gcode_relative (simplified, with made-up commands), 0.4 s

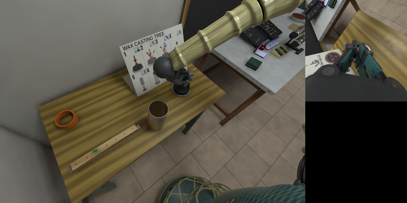R 616 -338 156, -17 -69 -71, -30 72 -62, 9. Base. Camera 414 147 707, 35 -40 -85, -69 -72 6

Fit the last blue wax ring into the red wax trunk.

G91 G1 X-0.1 Y-2.2 Z-3.4 A0.0 B-0.5 C0.0 S6.2
